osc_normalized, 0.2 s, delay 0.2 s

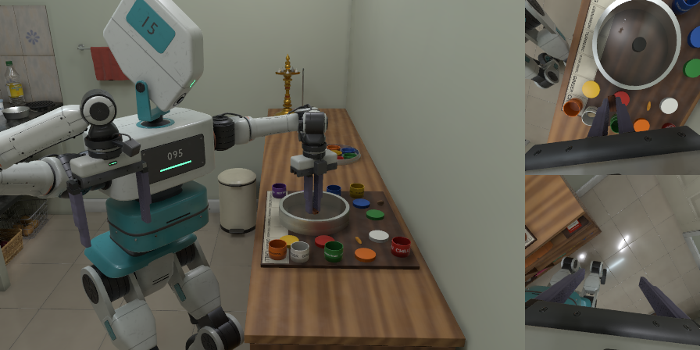R 300 -261 1024, 0 0 -100, 0 -100 0, 128. L 367 317 884, 1 1 -100, 33 94 1, 16. Base. Camera 1118 -648 1491, -65 66 -38, 71 70 -1

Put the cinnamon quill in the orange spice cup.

[0.000, 0.000, 0.000, 0.000, 0.000, 0.000, -1.00, -0.054, -0.279, -0.038, -0.003, 0.003, -0.109, 0.81, 0.000, 0.000, 0.000]
